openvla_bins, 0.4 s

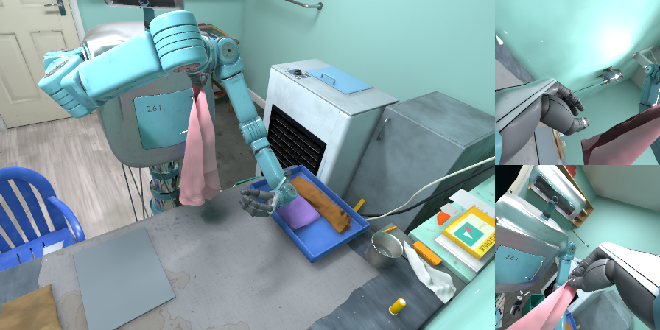R -109 -190 620, -9 40 91, 19 -89 41, 0, tips 14 41 125, 21 49 125, 3 45 124. L -6 93 827, -83 -34 -43, -15 -62 77, 15, tips 15 -31 124, 21 -61 125, 4 -62 125. Base. Camera 814, 9 -77 -64

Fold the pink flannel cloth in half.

133 120 129 128 133 131 0 128 128 128 128 128 128 128 128 128 127 125 127 122 115 129 42 128 128 129 128 127 128 128 127 128 128 128 128
